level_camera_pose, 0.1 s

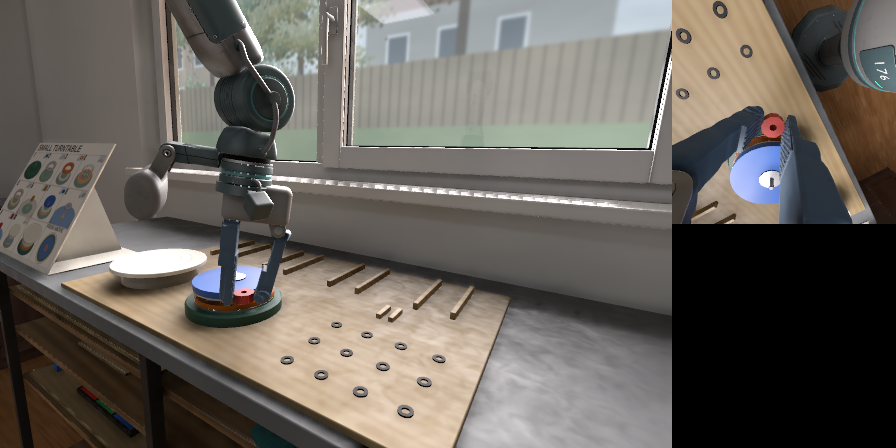R -131 182 438, -12 99 -2, -98 -12 -18, 27. Camera 251, 1 19 98, 100 -3 0
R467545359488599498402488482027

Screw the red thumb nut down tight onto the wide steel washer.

R467544362489599494412488454016
